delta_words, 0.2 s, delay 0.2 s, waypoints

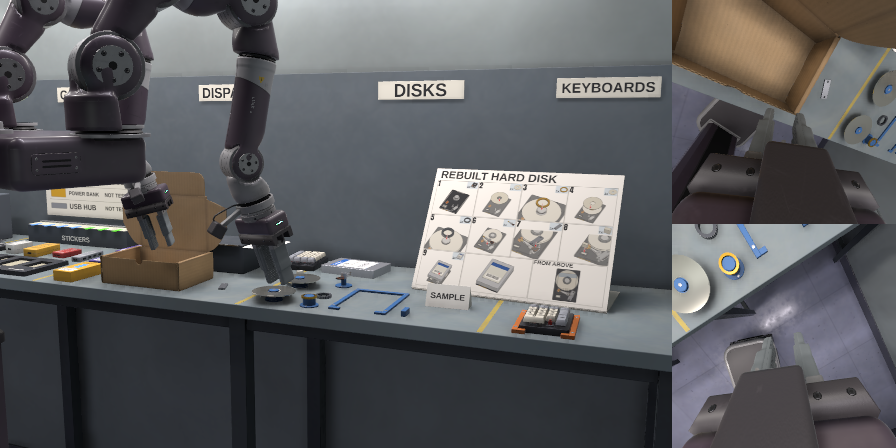R -106 297 1291, 27 95 15, 72 -9 -69, 28. L -390 281 1564, 25 96 16, 97 -24 -9, 28. Base. Camera 1245, 0 15 99, 100 0 0

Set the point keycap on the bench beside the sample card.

R right 1 away 1 L left 120 away 50 tipaway 1 cw 2 tipleft 5 B500501500
